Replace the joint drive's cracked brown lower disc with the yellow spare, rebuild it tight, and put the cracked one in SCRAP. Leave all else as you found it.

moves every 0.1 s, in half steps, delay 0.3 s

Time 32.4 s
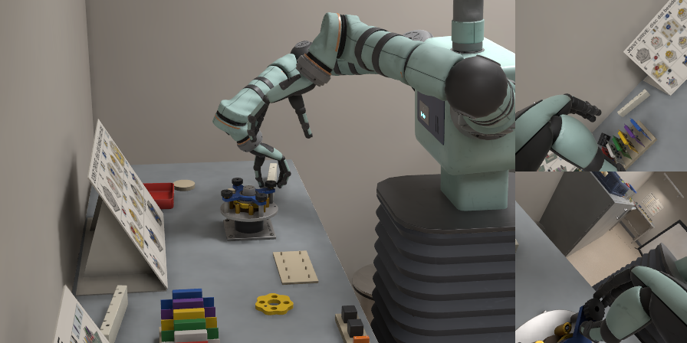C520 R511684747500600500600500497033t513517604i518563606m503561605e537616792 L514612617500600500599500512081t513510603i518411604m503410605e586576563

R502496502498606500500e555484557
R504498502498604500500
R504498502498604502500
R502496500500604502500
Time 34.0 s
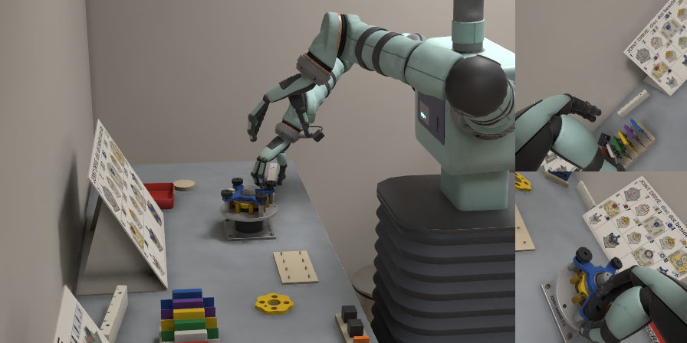C520 R511684747501600499402501481033t513517604i518562605m503562605e566617816 L514612618499600500599500512081t513510603i518411604m503410605e585576563

R502496498504576502500
R502496496504532502500
hold
hold
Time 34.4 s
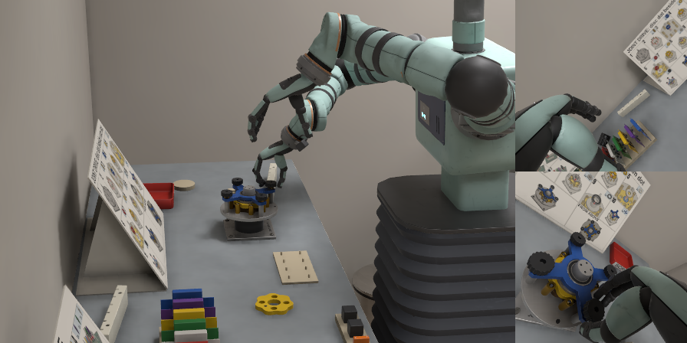C520 R511684747500600498411501546033t513517604i518562605m503562605e557633806 L513612617500600500599500512081t513510603i518411604m503410605e585576563

hold
hold
Rt500503500i500496500m500496500
R502498500500498500500t500505500i500495500m500495500
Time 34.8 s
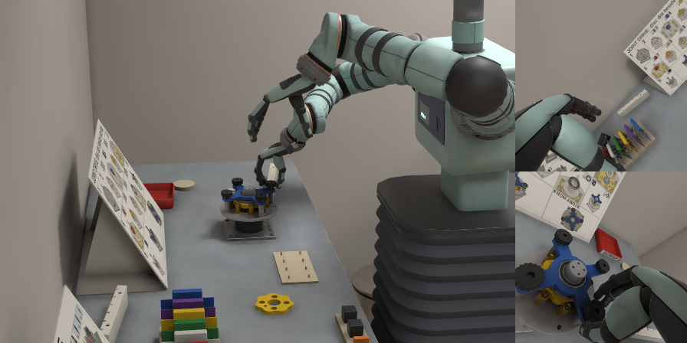C520 R511684747500600499415500553033t513517604i518562605m503562605e556634805 L514612617499600500599501512081t513510603i518411604m503410605e585576563

R502498502500496500500t500505500i500494500m500495500
R504496502500490500500t500504500m500496500
R504496500502474500500t501514496i499491497m501496498
R502498500500458500500t503529489i499480493m501491496
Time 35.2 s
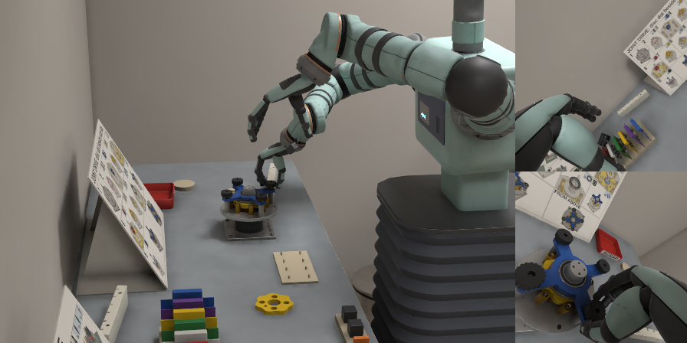C520 R511684747500600500414500552025t513520605i518558606m503557605e557634805 L514612617500600500599500512081t513510603i518411604m503410605e585576563

R502498502498432500500t504536482i499475489m501488494
R502496502500406500500
R502496502500396500500t503533484m500488496e537414541
R502496504498396500500t500530487i503477492m501490497
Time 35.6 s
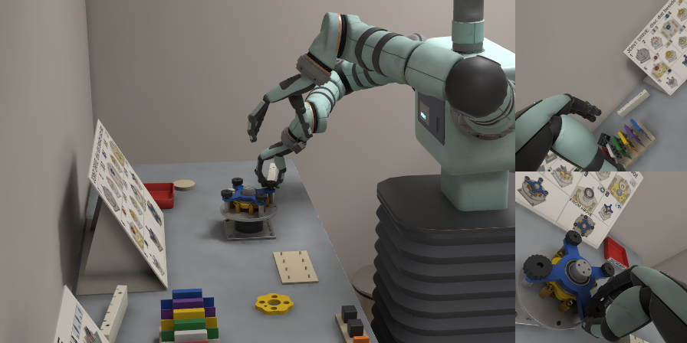C520 R511684747500600500404500529020t513523604i518556605m503555604e562628811 L514612617500600500599500512081t513510603i518411604m503410605e585576563

R502496504498404500500t497526489i504480493m501491497
R502496502498414500500t495520493i505483495m501493498
R502496502498420500500t493513496i504488497m501496499
R500496502498424500500t494508498i502492498m501497499
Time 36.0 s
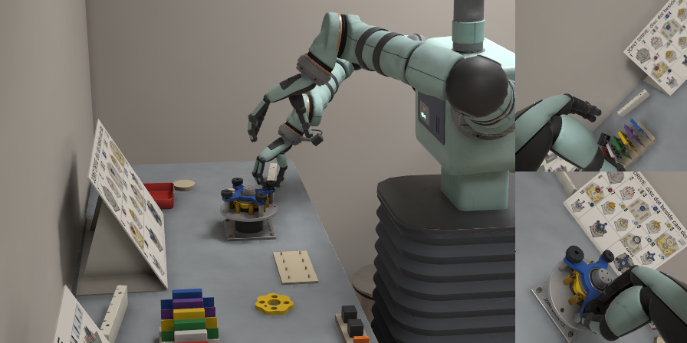C520 R511684747501600501411501455019t517524604i513557605m502555605e567612817 L514612617500600500599500512081t513510603i518411604m503410605e585576563

R498496502500426500500t497505498i500494498m501497499
R498496502500418500500t499504499i499495499m501498499
R498496502498406500500m500497499
R500496500498398500500t500509498i499492498m500495499
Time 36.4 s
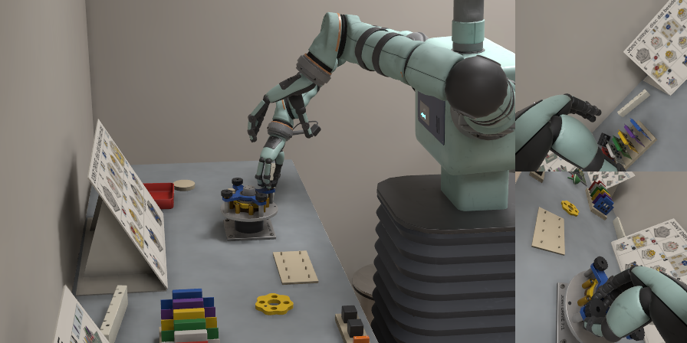C520 R511684747500600501453501412021t511523604i519556605m503556605e563606815 L514612617500600500599500512081t513510603i518411604m503410605e585576563

R500496500498394498500t501517495i499487496m500493498
R500496500500394498500t501520493i499485495m501492497
R500496498500394500500t501518494e435520444
R500496498502394500500t501516495i499487496m501493497
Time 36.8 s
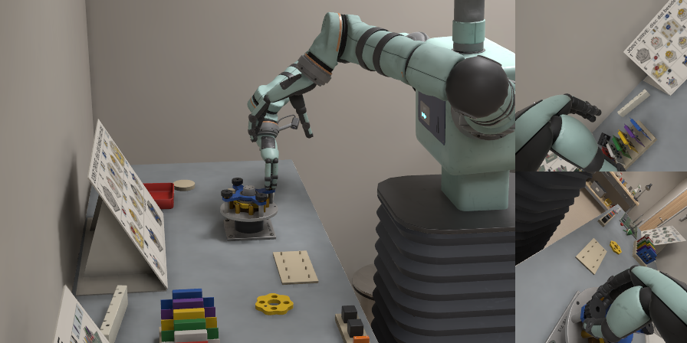C520 R511684747499600500522500402021t512523604i519557605m503556605e555615810 L514612617499600500599500512081t513510603i518411604m503410605e585576563

R500496498502394500500t501515496i498488497
R502496498502394500500t501514496m500494498
R502496498502394500500t501513496i499490497
R502496498502394500500t501512497m500496499
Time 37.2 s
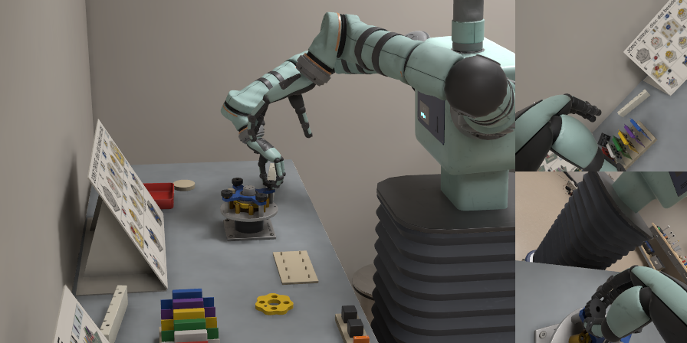C520 R511684747500600499586500448020t512523604i519556605m504555605e542618798 L514612617500600500599500512081t513510603i518411604m503410605e585576563

R502496500502394500500t500510498i499492498m500497499
R502496500502394500500t500510498i499493498
R502496498500394500500t500510498e483490476
R502496498500422500500t500509498i499493498
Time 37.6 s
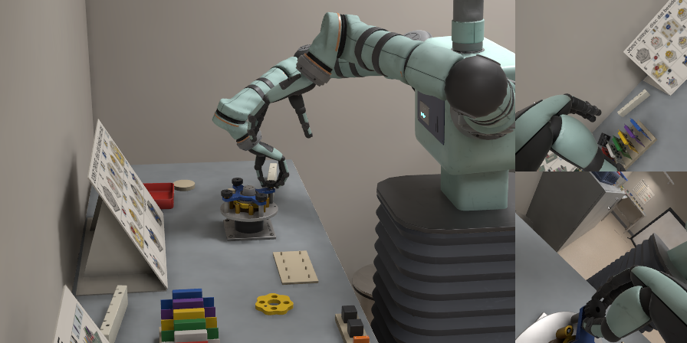C520 R511684747500600499597500525021t513522604i519556605m503555605e534618788 L514612617500600500599500512081t513510603i518411604m503410605e586576563

R502496500502466500500i499494498
R502496500500492500500t500508498
Rt500507498m501498499
Ri500494499
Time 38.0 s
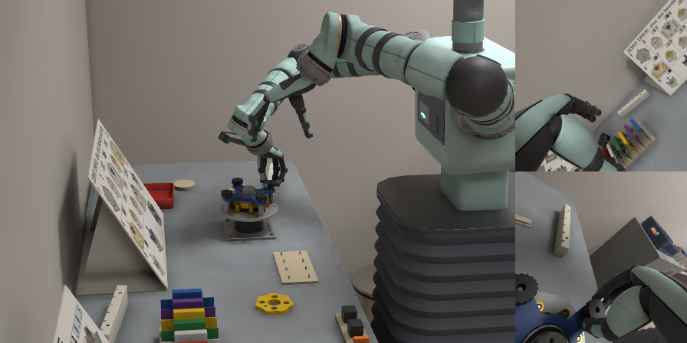C520 R511684747500600500562500578021t513522605i518556605m503555605e532617786 L514612617500600500599500512081t513510603i518411604m503410605e586576563

R502496500502502502500t500503500i500497500m500499500
R502496500502506502500t500500501i499500500m499500500
R502496500500518500500t500499500i500501500m500501500
R502498500500534500500t500499500i500502500m500502500
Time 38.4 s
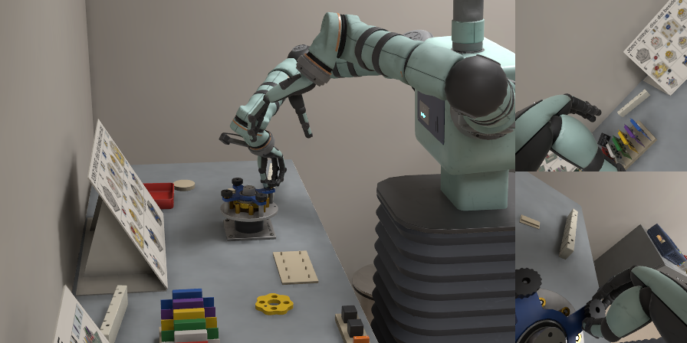C520 R511684747500600500562500579022t513522604i518557605m503556605e532617786 L514612617500600500599500512081t513510603i518411604m503410605e586576563

R502498500500558500500t500498500i500502500m500502500
R502498500498586500500t500497500i500503500m500503500
R502496502498600500500t500496500i500503500m500505500
R502496504500604500500
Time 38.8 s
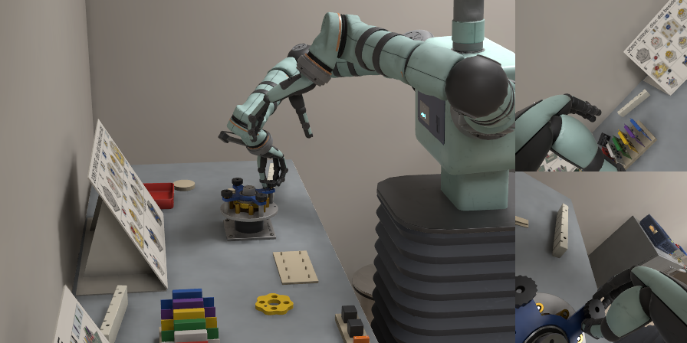C520 R511684747500600501576500565025t513520605i518559606m503557606e532616786 L514612617500600500599500512081t513510603i518411604m503410605e586576563

R502498502500604500500
R502498502498606500500
R500496502498606500500
R502496502498604500500
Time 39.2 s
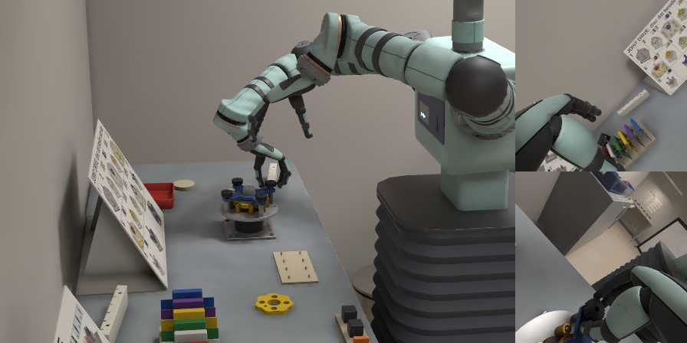C520 R511684747500600501600500495033t512517605i518562606m503562606e537616793 L514612617500600500599500512081t513510603i518411604m503410605e586576563

R502498502498604502500
R502498502500604502500e557474553
R504496502498606500500
R504496502498606502500
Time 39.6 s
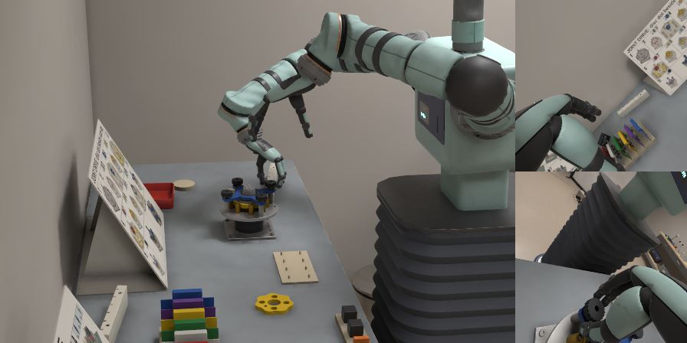C520 R511684747500600501566500425033t512516605i518562606m503563606e548614805 L514612617500600500599500512081t513510603i518411604m503410605e586576563

R502496500500598502500
R504498500498586502500
R504498500498578502500
R506496498498572500500
